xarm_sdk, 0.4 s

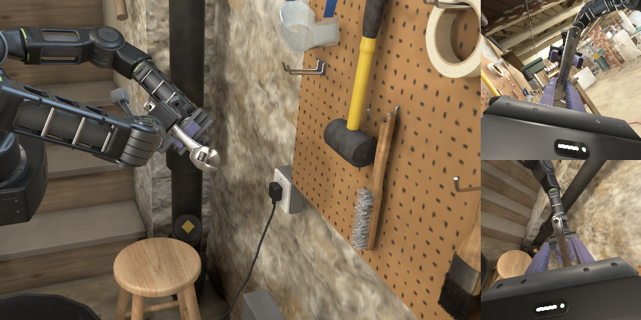R 412 -214 1016, 39 88 -29, 68 -6 73, 48. L 461 -200 973, -39 -87 29, -68 6 -73, 22. Camera 175 -1228 1460, 34 83 -45, 93 -36 5
right.set_servo_cartesian([411.6, -214.4, 1015.6, 111.5, -38.1, 142.4])
right.set_gripper_position(371)
left.set_servo_cartesian([461.1, -200.1, 973.2, -68.2, -38.2, 142.1])
left.set_gripper_position(167)

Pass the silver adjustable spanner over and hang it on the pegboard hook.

right.set_servo_cartesian([426.4, -184.6, 1005.4, 111.5, -38.2, 142.4])
right.set_gripper_position(278)
left.set_servo_cartesian([461.0, -200.1, 973.7, -68.1, -38.1, 142.0])
left.set_gripper_position(0)
